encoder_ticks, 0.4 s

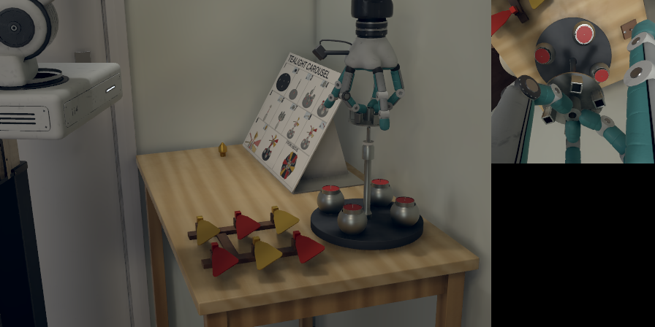R joints -16 44 76 0 59 -19, 680 177 1025, 0 0 -100, 83 56 0, 15, tips 0 -15 132, 98 -32 141, 9 12 132, -9 13 132, -90 -29 145. Torso joints 758. Base. Camera 655 -1158 1357, -16 94 -31, 99 16 -3
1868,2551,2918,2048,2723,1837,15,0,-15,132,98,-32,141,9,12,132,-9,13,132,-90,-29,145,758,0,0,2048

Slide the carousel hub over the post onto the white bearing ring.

1867,2560,2920,2048,2712,1805,0,0,-10,128,99,-32,140,6,7,129,-6,9,129,-90,-29,145,758,0,0,2048
